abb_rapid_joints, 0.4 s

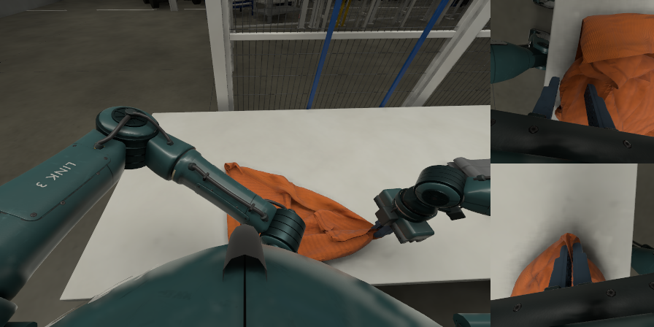R joints 86 84 -114 125 72 -67 -50, 310 -353 868, 1 0 -100, -100 -9 -1, 5. L joints 81 -3 -114 111 72 -72 31, 234 -61 844, 0 0 -100, 100 3 0, 36. Torso joints 435. Base. Head 0 48. Camera 108 0 1361, 67 0 -74, 0 -100 0
T_ROB_R: MoveAbsJ [85.6,83.7,-114.2,125.4,71.6,-66.7,-49.6], vmax, fine, tool0;
T_ROB_R: g_MoveTo 4.7;
T_ROB_L: MoveAbsJ [80.8,-3.0,-114.3,111.0,72.1,-71.9,30.9], vmax, fine, tool0;
T_ROB_L: g_MoveTo 36.4;
Set_torso [434.6];
Set_base [0.0,0.0,0.0];
Set_head [-0.1,48.1];

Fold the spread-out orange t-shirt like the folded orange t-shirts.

T_ROB_R: g_MoveTo 1.5;
T_ROB_L: g_MoveTo 26.4;
Set_head [-0.2,48.1];
